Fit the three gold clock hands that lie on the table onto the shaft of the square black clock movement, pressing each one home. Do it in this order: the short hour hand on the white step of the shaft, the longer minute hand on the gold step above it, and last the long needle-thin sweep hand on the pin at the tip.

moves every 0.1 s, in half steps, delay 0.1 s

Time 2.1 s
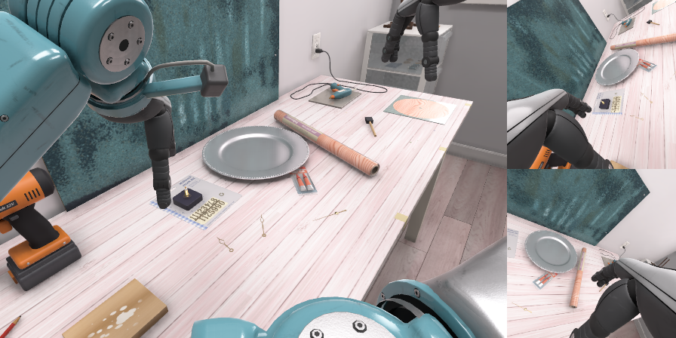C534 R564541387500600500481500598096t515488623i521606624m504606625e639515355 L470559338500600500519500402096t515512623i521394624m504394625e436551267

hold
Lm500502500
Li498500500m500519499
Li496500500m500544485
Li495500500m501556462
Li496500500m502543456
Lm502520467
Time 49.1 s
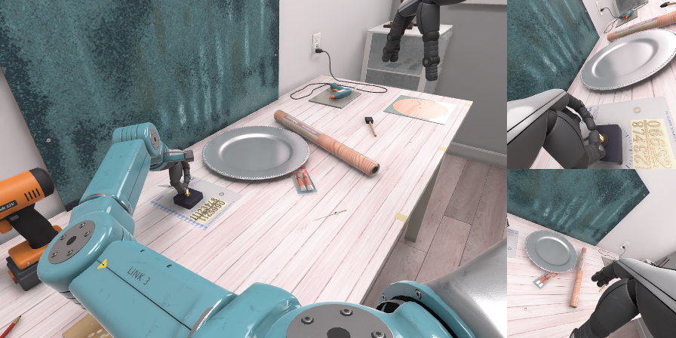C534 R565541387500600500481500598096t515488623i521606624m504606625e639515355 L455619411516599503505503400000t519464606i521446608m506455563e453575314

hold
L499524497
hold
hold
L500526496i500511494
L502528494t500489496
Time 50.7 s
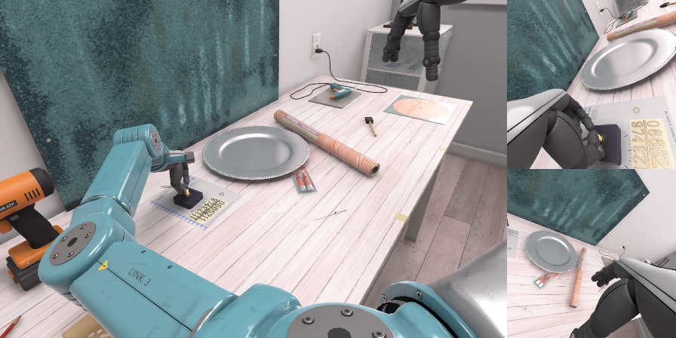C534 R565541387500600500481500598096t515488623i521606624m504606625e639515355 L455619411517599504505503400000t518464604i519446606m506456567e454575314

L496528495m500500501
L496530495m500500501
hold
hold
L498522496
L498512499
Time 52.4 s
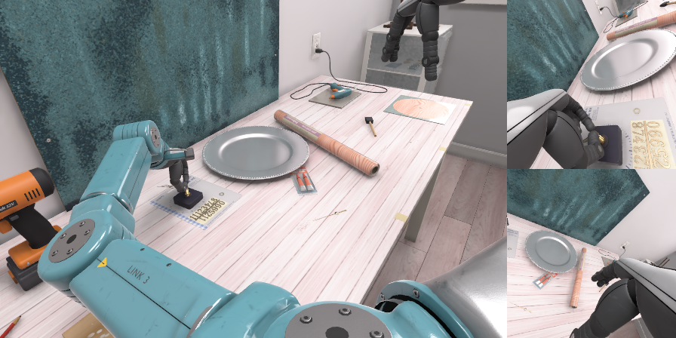C534 R564541387500600500481500598096t515488623i521606624m504606625e639515355 L455618411516599502504501400000t518463606i519446607m507455565e454575314

L501488503500524500500
L501488503500528500500
L502494501500530500500
L500502500500528500500
L500508500500518500500
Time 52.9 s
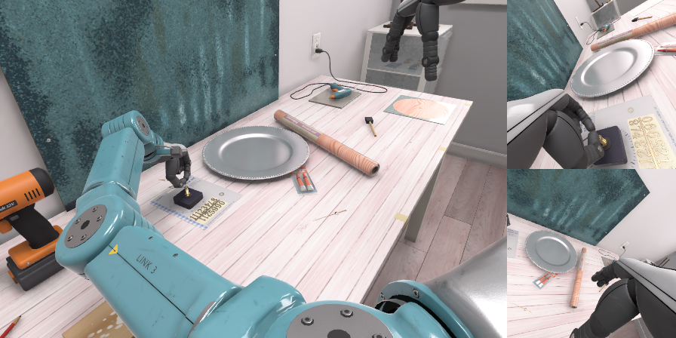C534 R564541387500600500481500598096t515488623i521606624m504606625e639515355 L455615411516599498482502402000t518463606i519446607m507455566e457573319

L500510500500508500500
L500508500
L500508500
L500508500
L500508500
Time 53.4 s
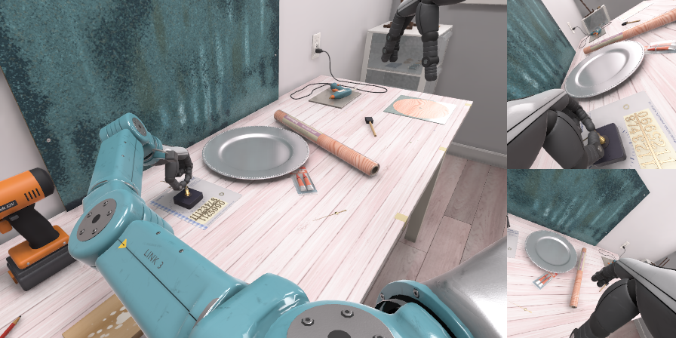C534 R564541387500600500481500598096t515488623i521606624m504606625e639515355 L455618411516599498476502403000t518463606i519446607m507455566e459572321

L500506500
L500504500
hold
hold
L500504500i501503498
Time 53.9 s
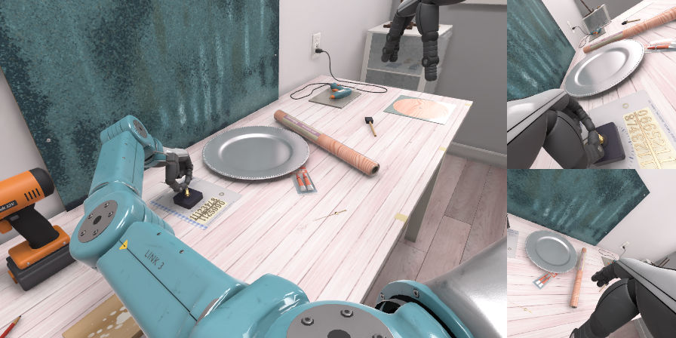C534 R564541387500600500481500598096t515488623i521606624m504606625e639515355 L455619411516599498476502403000t518463606i519446607m507455566e459573321

L498508499m500501502
L498510499
L498514499m500501502
L498518499i500503499
L498522496
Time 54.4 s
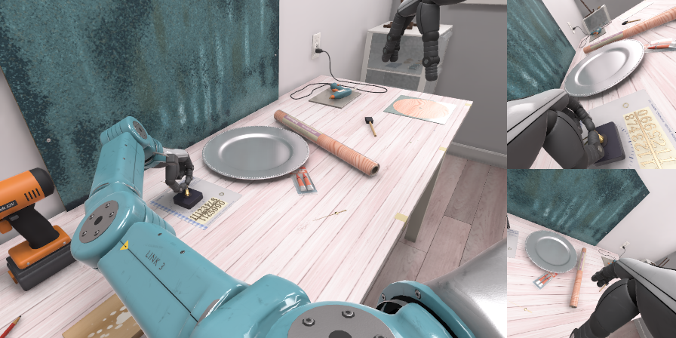C534 R565541387500600500481500598096t515488623i521606624m504606625e639515355 L455619411517599498476502403000t518464605i520446607m507457568e459573321

hold
hold
hold
L498524496
hold
L497518498
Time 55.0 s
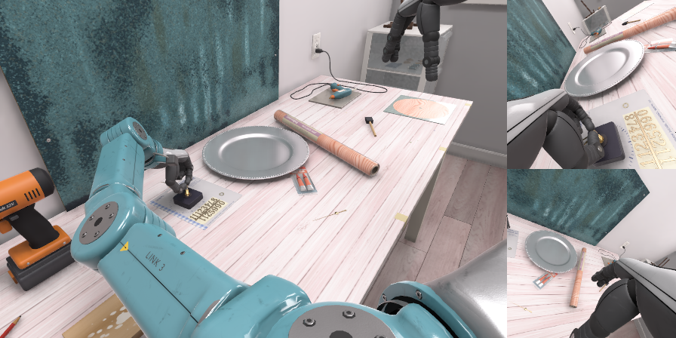C534 R565541387500600500481500598096t515488623i521606624m504606625e639515356 L455619411517599499476503403000t518464605i519446606m507457568e459573321

L498510499
L498506499m500499499
L500502500m500499498
L500498500
L500496500m500500498
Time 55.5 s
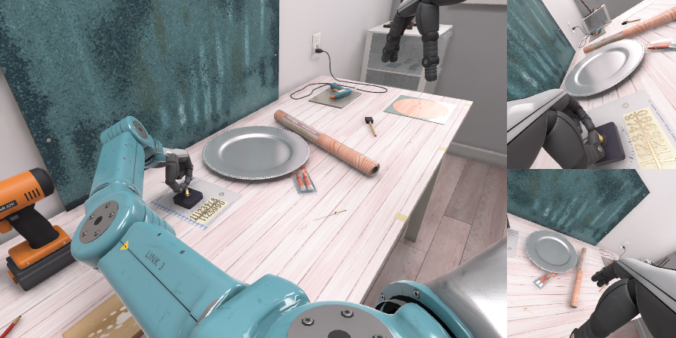C534 R564541387500600500481500598096t515488623i521606624m504606625e639515356 L455619411516599498476502403000t518464605i519447607m507456568e459573321

hold
hold
L500498500
hold
Lm500500501
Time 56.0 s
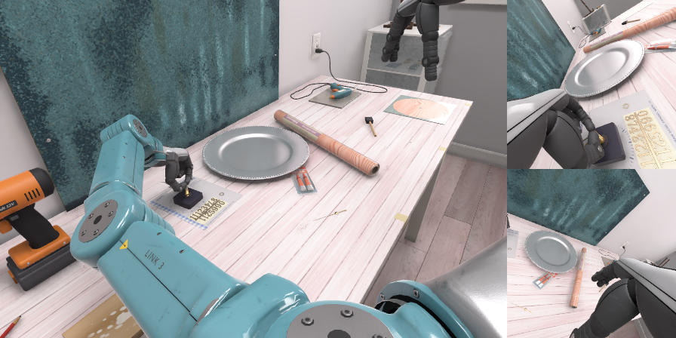C534 R564541387500600500481500598096t515488623i521606624m504606625e639515355 L455618411516599498476502403000t518464606i519447607m507456565e459573321

L500502500m500500502
L500504500m500500503
L500508500m500500503
L498512499m500500503
L499514497
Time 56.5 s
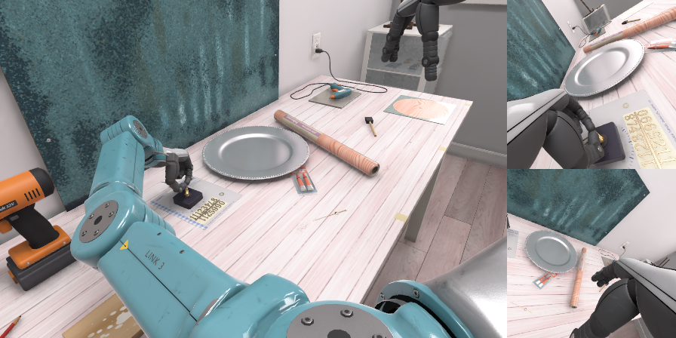C534 R564541387500600500481500598096t515488623i521606624m504606625e639515355 L455619411516599498476502403000t518464606i519447607m507456568e459573321

L498520496
L498524496
L498528496
L496532495497502501500
L496534495
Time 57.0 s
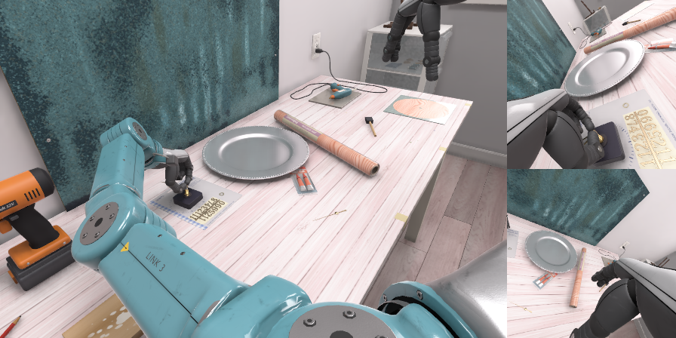C534 R565541386500600500481500598096t515488623i521606624m504606625e639515355 L455619411517599499476503403000t518464604i519446606m507456570e460574321

hold
hold
L497522498
L498514499
L498506499
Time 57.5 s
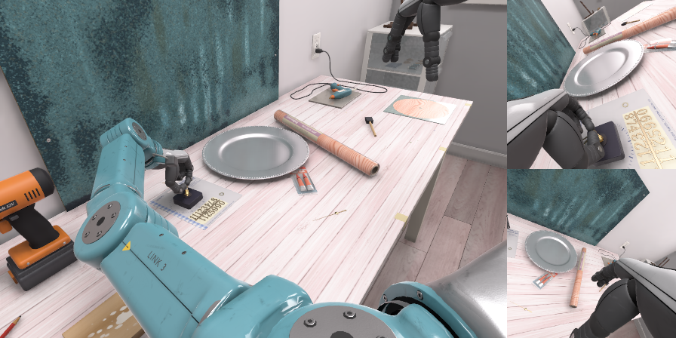C534 R565541387500600500481500598096t515488623i521606624m504606625e639515356 L455620411517599499475503403000t518464604i519446606m507456570e460574322

L500500500m500500499
L500496500m500500498
L500494500
Lm500500498
Lm500500498
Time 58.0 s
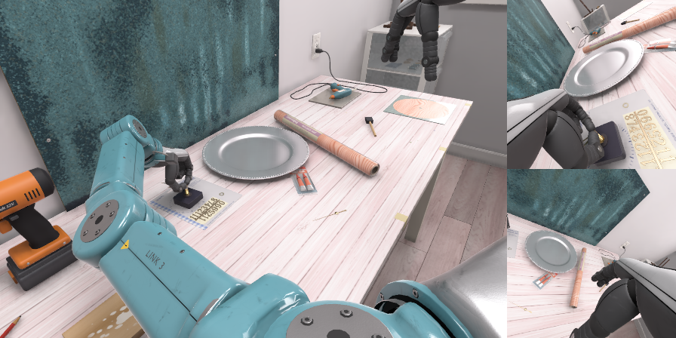C534 R564541387500600500481500598096t515488623i521606624m504606625e639515355 L455619411516599497475502403000t518463606i519447608m507456568e460573322

Lm500500498
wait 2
L500504500m500500501
L500508500t500498499
Lt500499500i500501500
Lt500501500i500499500m500500499
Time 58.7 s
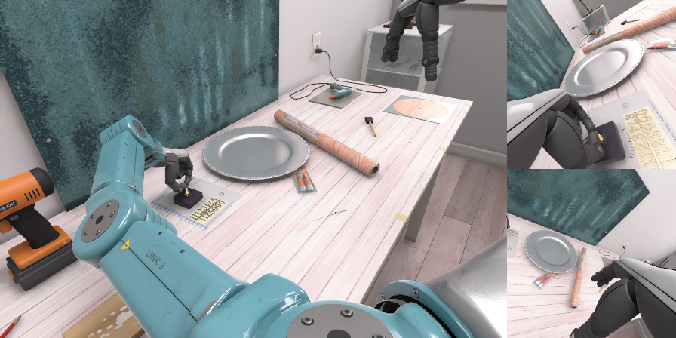C534 R564541387500600500481500598096t515488623i521606624m504606625e639515355 L455619411516599498475502403000t518464606i519447607m507456567e460573322

Li500498500m500500499
Lt500503500i500497500
Lt500504501i499496500
Lt500505501i499496500
Lt500502500i499495500m500500503
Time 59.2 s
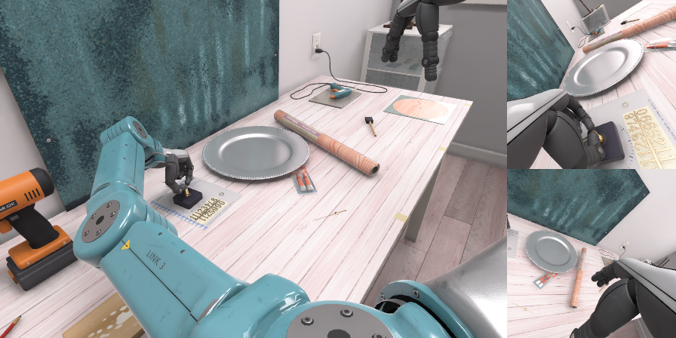C534 R564541387500600500481500598096t515488623i521606624m504606625e639515355 L455619411516599497475502403000t517465606i519445607m507456566e460573322

Lm500500506
Lt500499500
Lm499500505
hold
hold
